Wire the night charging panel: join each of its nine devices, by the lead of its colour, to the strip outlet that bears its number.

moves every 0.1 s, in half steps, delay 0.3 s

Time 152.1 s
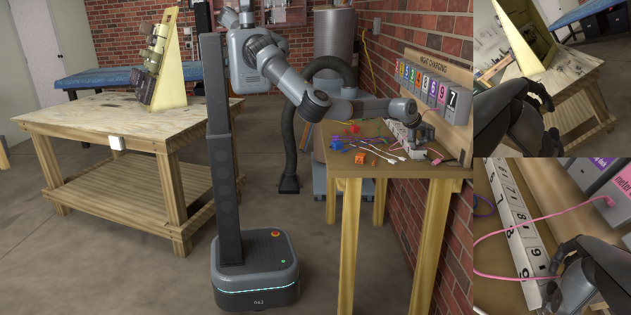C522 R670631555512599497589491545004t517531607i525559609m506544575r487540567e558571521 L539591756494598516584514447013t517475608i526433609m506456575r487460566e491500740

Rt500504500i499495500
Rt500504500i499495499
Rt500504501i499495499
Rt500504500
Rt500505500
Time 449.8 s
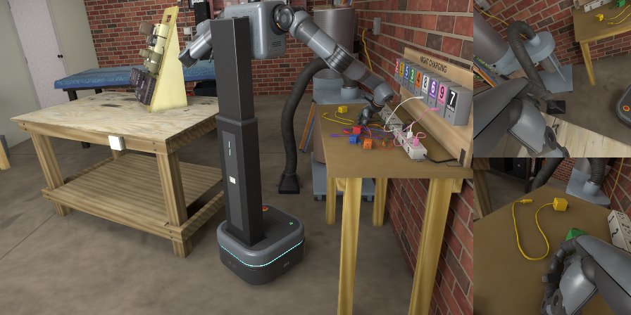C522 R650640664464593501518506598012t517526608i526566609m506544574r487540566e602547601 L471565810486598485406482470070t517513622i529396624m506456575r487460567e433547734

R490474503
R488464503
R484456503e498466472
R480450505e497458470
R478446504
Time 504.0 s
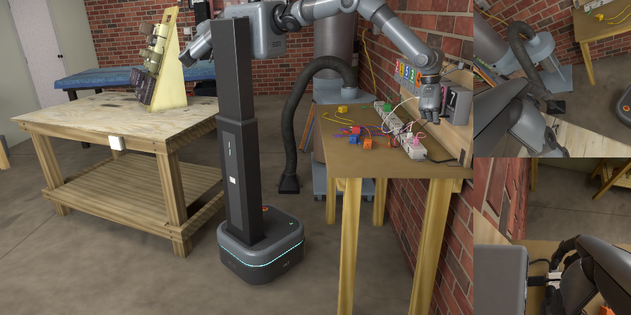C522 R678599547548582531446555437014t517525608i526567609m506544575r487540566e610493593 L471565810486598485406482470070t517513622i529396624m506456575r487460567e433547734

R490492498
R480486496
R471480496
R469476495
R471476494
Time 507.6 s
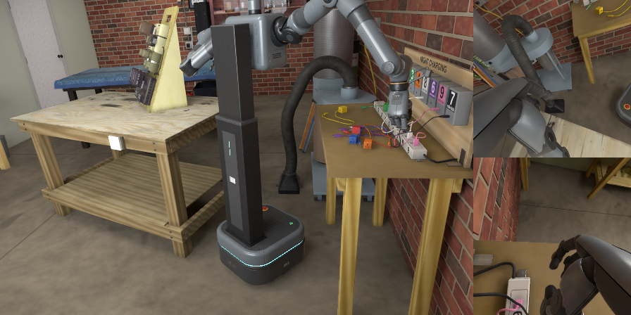C522 R652603549548582531446555437014t517525607i526568609m506544575r487540566e593486589 L471577810486598485406482470070t517513622i529396624m506456575r487460567e433560734

B497500500
B486500500
B471500500
R490498494502500499500 B462500500
B462500500
B473500499
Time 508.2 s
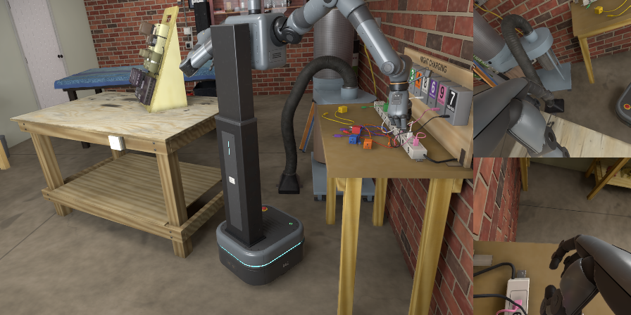C522 R652603549547583531446555437014t517525607i526568609m506544575r487540566e591486587 L470578809486598485406482470070t517513622i529396624m506456575r487460567e431560733

hold
hold
hold
hold
hold
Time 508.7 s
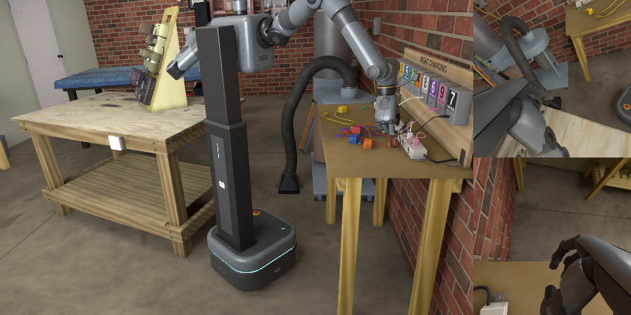C522 R636603536548581532446557437014t517525607i526568609m506544575r487540566e579486578 L455577797487598486406484470070t517513622i529396624m506456575r487460567e419560723

R489498490
hold
hold
hold
hold
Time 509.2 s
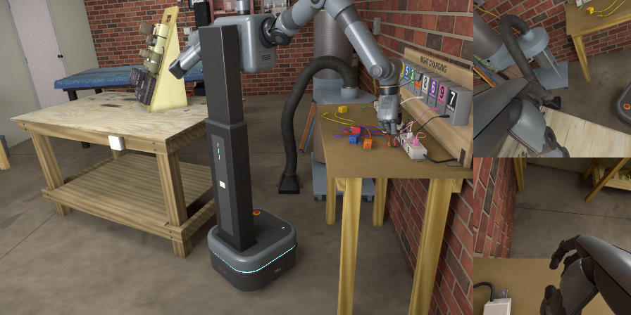C522 R638603538548582532446556437014t517525607i526568609m506544575r487540566e579486578 L457577799487598485406483470070t517513622i529396624m506456575r487460567e419560724

R498502501502506499500
R496504506504512498500
R501508515508520498500
R505512524510530497500
R506518535514540498500
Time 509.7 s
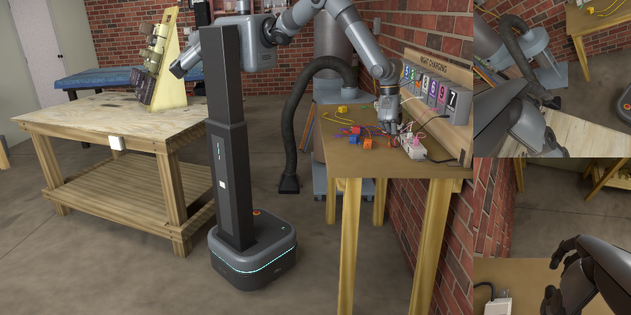C522 R639603539548582531445556438014t517525607i526568609m506544575r487540566e580486578 L458578799486598485406482470070t517513622i529396624m506456575r487460567e419560724

R504522540516550497500
R500522542517554498500
R497522544520556499500
R496522546521558501500
R497522548520558504500
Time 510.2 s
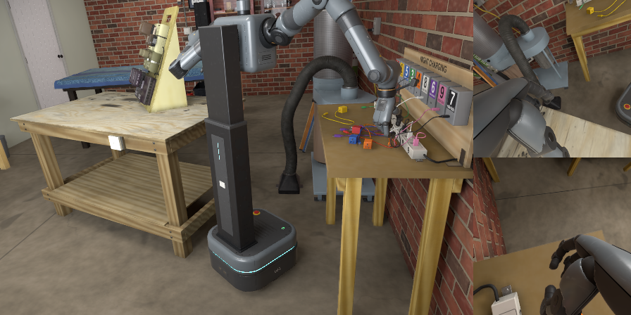C522 R640607546559578523431563465014t517525607i526568609m506544575r487540566e581487579 L458578799486598485406482470070t517513622i529396624m506456575r487460567e419560724

R495522549519556507500
R493520550519556507500
R489520550518558509500
R487518551519558511500
R486516553520556513500
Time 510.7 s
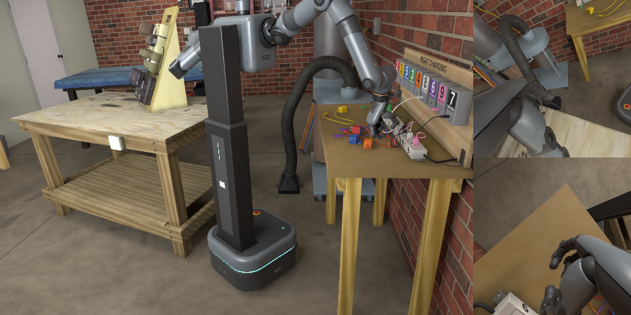C522 R639614559563577501425562522014t517525607i526568609m506544575r487540566e584489579 L458578799486598485406482470070t517513622i529396624m506456575r487460567e419560724

R486516553519556515500
R485514556518556518500
R483514557518554518500
R481512558519554520500
R480508559518554523500
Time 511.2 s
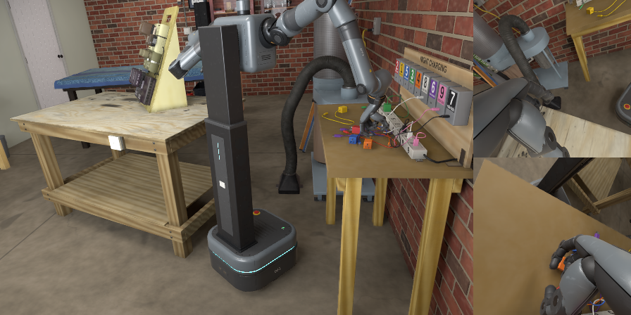C522 R634619573549586484443545569014t517525607i526568609m506544575r487540566e586490580 L458578799486598485406482470070t517513622i529396624m506456575r487460567e419560724

R482506560518554523500
R481506562518554524500
R481504562518554527500
R481500562516552528500
R479498563517552530500
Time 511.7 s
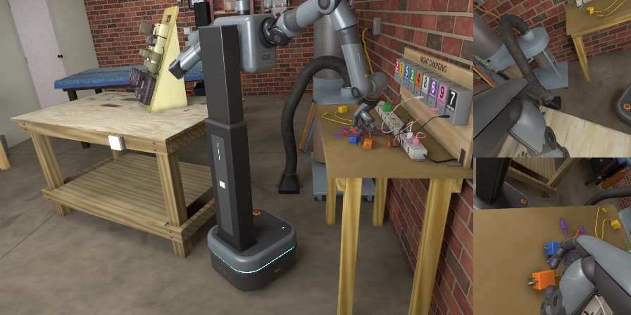C522 R629622587524595481475525594014t517525607i526568609m506544575r487540566e587491580 L458578799486598485406482470070t517513622i529396624m506456575r487460567e419560724

R481496562517550530500
R483494561516548532500
R484494559515546531500
R487494551513538527500
R490494538510530522500
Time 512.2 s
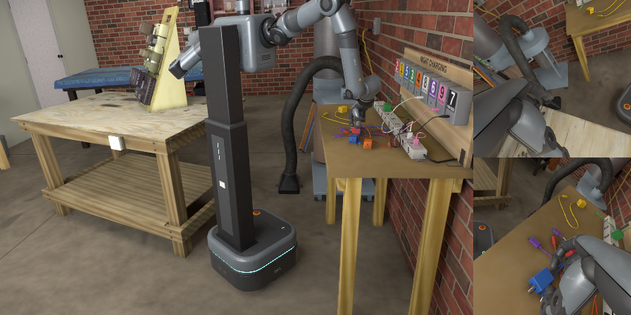C522 R622622605490599493519509598014t517525607i526568609m506544575r487540566e589493580 L458578799486598485406482470070t517513622i529396624m506456575r487460567e419560724

R493494526507522514500
R494496516504514509500
R497498508503506505500
hold
hold
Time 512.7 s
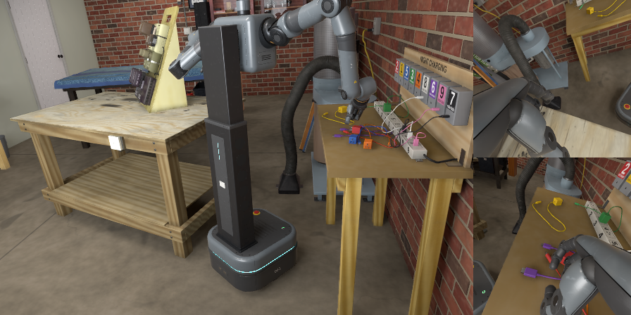C522 R618620617467594510549507587014t517525607i526568609m506544575r487540566e590494580 L458578799486598485406482470070t517513622i529396624m506456575r487460567e419560724

R501508502
R501516506500500500500
R500526513501502502500
R500536518502504504500
R499544521502504504500
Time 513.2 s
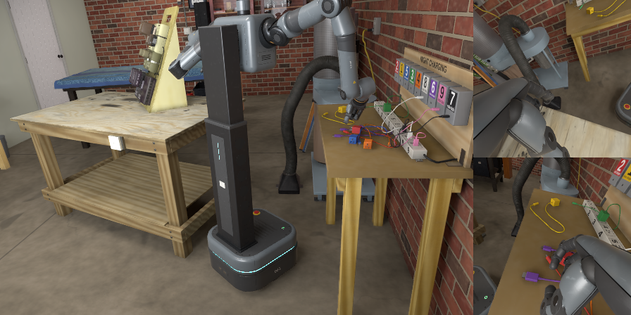C522 R617621619465593512551507586014t517525607i526568609m506544575r487540566e591496580 L458578799486598485406482470070t517513622i529396624m506456575r487460567e419560724

R499546521500504504500
R499544521500504504500
R500542518502504504500
R498536514e522530514
R500530509501502502500e516524510
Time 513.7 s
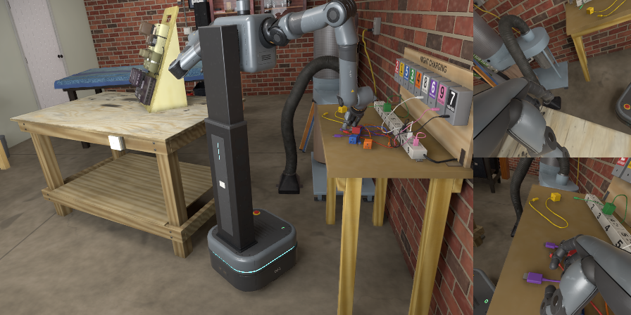C522 R617630624463592515553508584014t517525607i526568609m506544575r487540566e595503581 L458578799486598485406482470070t517513622i529396624m506456575r487460567e419560724

R501522506500502500500e510518506
R497518499
R500510500
R500508500
hold
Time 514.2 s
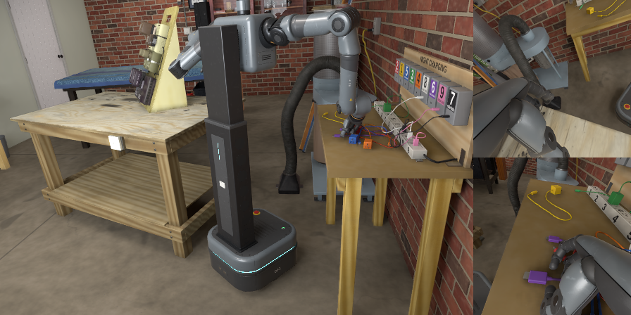C522 R617640627461590516555509583014t517525607i526568609m506544575r487540566e600512584 L458578799486598485406482470070t517513622i529396624m506456575r487460567e419560724

hold
hold
R500504500t500505500i499495500
R500506500
R499508498
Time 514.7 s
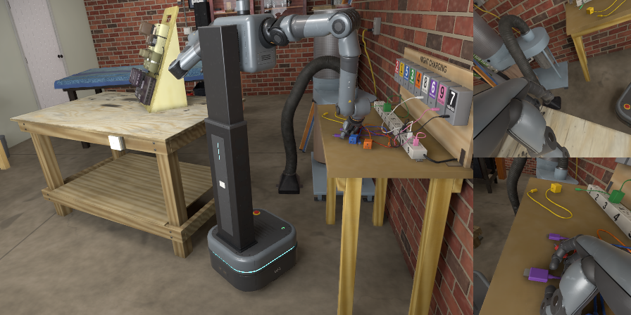C522 R617641627461591516555508583014t517525607i526567609m506544575r487540566e600513584 L458578799486598485406482470070t517513622i529396624m506456575r487460567e419560724

Ri500496500
R499510498i500496501
Rt500502501i500496501
Rt499503501i499496501
Rt499503501i499496501
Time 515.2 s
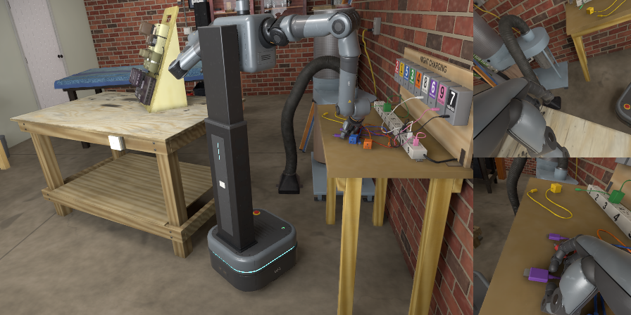C522 R617641627461591517555508583007t518529607i525562608m506544575r487540566e601513584 L457578799487598485406482470070t517513622i529396624m506456575r487460567e419560724

R498512496t499503501i499495500
Rt499500500i500498499
Rt500505498i500495497m500500498r500501498
Rt500510497i499491495m500500497r500500497
Rt500512497i499490495
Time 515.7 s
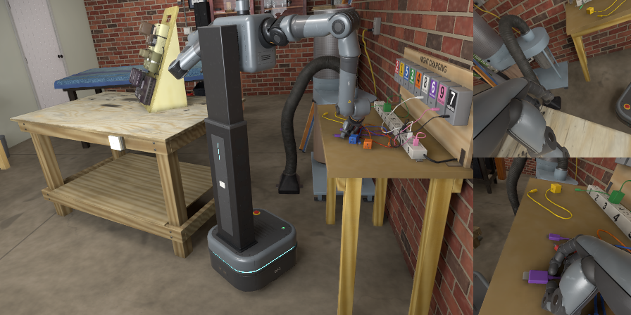C522 R617641627462591517555508583002t518531606i525556608m506544575r487540566e601513584 L457578799487598485406483470070t517513622i529396624m506456575r487460567e419560724

Rt500507499i500494498m500500497r500500497
Rt500508499i499494498m500500497r500500497
R502508499t500508498i499493497m500500497
Rt500509497i499492496m500500497r500500497
R500506500m500500497
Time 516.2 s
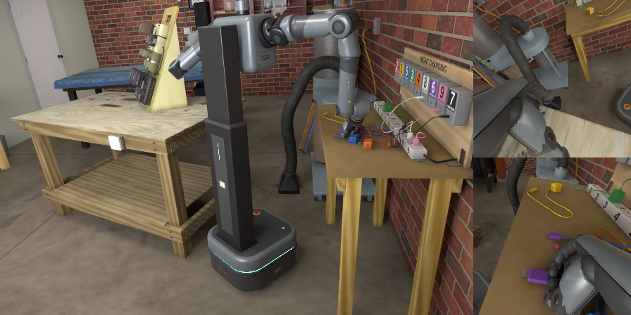C522 R616642627461591516555509583000t518535605i524552606m506544571r487540563e601513584 L457578799487598485406483470070t517513622i529396624m506456575r487460567e419560724

R500502500t500508498i499494497m500500497r500501498
R498494501
R497484504t501509498i499493497m500501498r500501499
R496470506503502501500m500501498r500501498
R495458509503506501500t501504499i500495498m500501498
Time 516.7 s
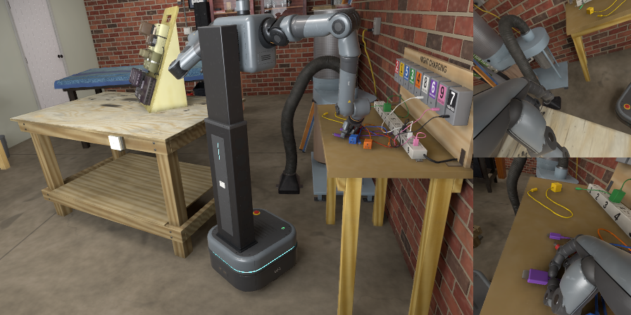C522 R616641627461591516555509583000t517536606i524551607m506544566r487541559e600513584 L458578799486598485406482470070t517513622i529396624m506456575r487460567e419560724

R501448515504510503500r500501498
R510442524504516505500t501505498
R520438532505522506500
R530436539506528508500
R540434545507536510500t501506498i500494497
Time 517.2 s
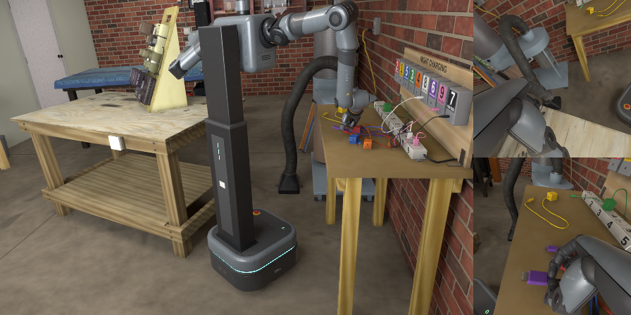C522 R616631630461590520560508580000t517537607i524551608m506545564r486542557e597506582 L457577799486598485406482470070t517513622i529396624m506456575r487460567e419560724

R547432551506540513500t501508497i499493496
R551432555504540513500t501509496i499491495
R551432555504540513500t502511495i499490494
R553432554505540515500t502512494i499489493
R554432556505538515500i499488492
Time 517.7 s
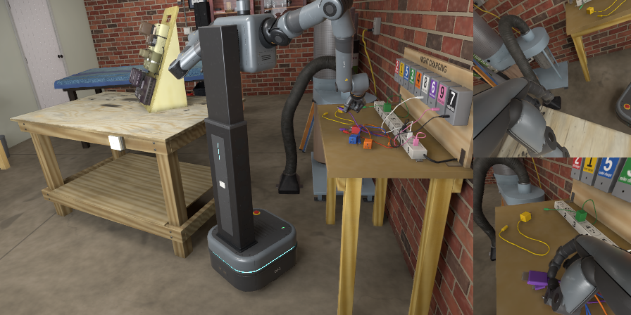C522 R627611644462584538582512555000t517537607i524551609m506545564r486543556e590494581 L458578799486598485406482470070t517513622i529396624m506456575r487460567e419560724

R552432557507536514500t502513494
R551432555507536514500e489506490
R551432555507534514500e493512490
R552432557506532513500
R547432560506528513500
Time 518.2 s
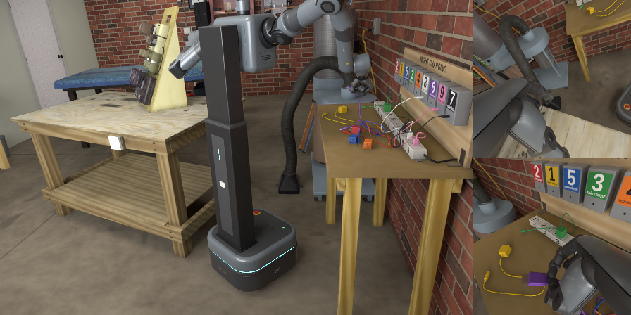C522 R640594658466577554594522528000t516538608i524550609m506545564r486543556e587491580 L458578799486598485406482470070t517513622i529396624m506456575r487460567e419560724

R544430563507524510500
R537432567508518507500
R531432569507514505500
R528430571506510504500
R523434571507508501500
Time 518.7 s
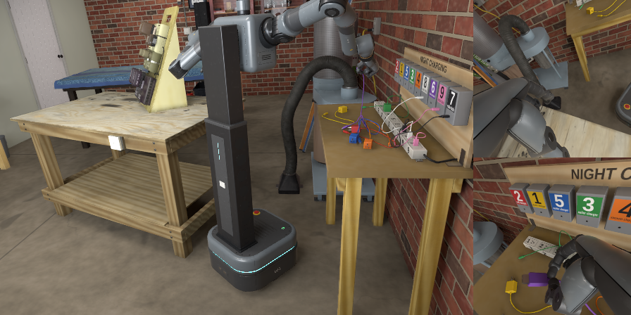C522 R653574677474569567594533503000t516538608i524551609m506545564r486543556e590493581 L458578799486598485406482470070t517513622i529396624m506456575r487460567e419559724

R520444564506506499500
R515454550504504500500
R511466537503504501500
R506480522503502501500
R504490509t502509496i499491494r500500501
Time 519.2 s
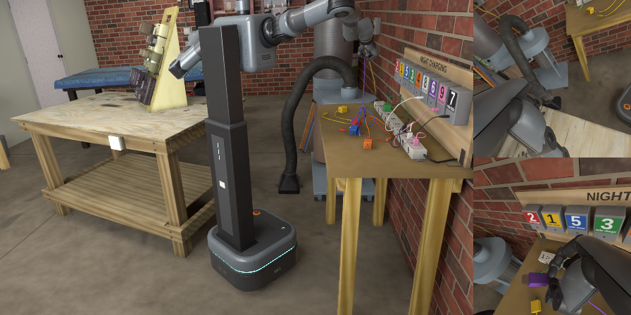C522 R659558693477565573594535498000t516538608i524551609m506545564r486543556e597494586 L458578799486598485406482470070t517513622i529396624m506456575r487460567e419559724

R501496502t502506497i499494496m500499501r500500502
Rt502504498i500495497m500499503r500499503
Rm500499504r500499504
hold
Rt502506497i499494496m500500502
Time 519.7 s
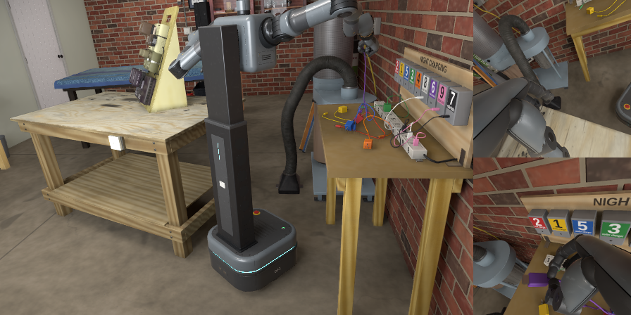C522 R660554698478564574593535497000t516538608i524551609m506545564r486542558e600495588 L458578799486598485406482470070t517513622i529396624m506456575r487460567e419559724

hold
Rt502507496i499493495
hold
Rt502508496i499491494m500500499r500500499
Rt502509496r500500498
